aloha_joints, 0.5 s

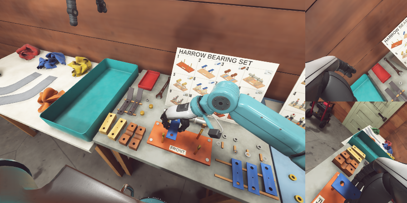R joints 64 20 -71 102 73 -67 -17, 392 45 123, -1 0 -100, 0 100 0, 31, tips 15 23 124, 21 69 125, 4 69 125. L joints 103 61 -48 107 81 -108 39, 447 334 456, 0 0 -100, -100 0 0, 96, tips 15 12 123, 21 -106 124, 4 -106 125. Torso joints 352. Base. Camera 126 28 565, 61 24 -75, 36 -93 0
[1.793, 1.072, -0.846, 1.871, 1.411, -1.886, 0.686, 1.00, 0.015, 0.012, 0.123, 0.021, -0.106, 0.124, 0.004, -0.106, 0.125, 1.125, 0.342, -1.231, 1.780, 1.282, -1.177, -0.293, 0.32, 0.015, 0.023, 0.124, 0.021, 0.069, 0.125, 0.004, 0.069, 0.125, 0.352, 0.000, 0.000, 0.000]

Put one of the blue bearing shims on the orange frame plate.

[1.794, 1.072, -0.845, 1.869, 1.413, -1.887, 0.686, 1.00, 0.015, 0.012, 0.123, 0.021, -0.106, 0.124, 0.004, -0.106, 0.125, 1.144, 0.245, -1.271, 1.672, 1.259, -1.136, -0.294, 0.16, 0.017, 0.043, 0.119, 0.020, 0.056, 0.122, 0.004, 0.064, 0.123, 0.351, 0.000, 0.000, 0.000]
